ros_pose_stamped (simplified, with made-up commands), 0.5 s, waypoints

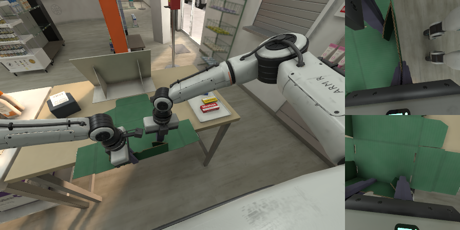R 445 -50 831, -1 14 -99, 2 -99 -14, 0. L 405 69 816, 1 -14 -99, -100 -2 -1, 3. Base. Head -17 48. Camera 145 -23 1353, 64 -19 -74, -29 -96 0
right_pose: {position: {x: 0.4453, y: -0.0496, z: 0.8306}, orientation: {x: -0.998, y: -0.009, z: 0.004, w: 0.069}}
right_gripper: {position: 0.0000}
left_pose: {position: {x: 0.4047, y: 0.0689, z: 0.8156}, orientation: {x: 0.713, y: -0.698, z: 0.054, w: 0.044}}
left_gripper: {position: 0.0025}
base: {forward: 0.0000, left: 0.0000, turn_left: 0.000}
head: {pan: -0.295, tilt: 0.838}

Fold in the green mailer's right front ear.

right_pose: {position: {x: 0.4222, y: -0.0359, z: 0.8308}, orientation: {x: -0.997, y: -0.011, z: 0.003, w: 0.071}}
left_pose: {position: {x: 0.4043, y: 0.0681, z: 0.8144}, orientation: {x: 0.712, y: -0.699, z: 0.051, w: 0.047}}
left_gripper: {position: 0.0002}
head: {pan: -0.293, tilt: 0.836}
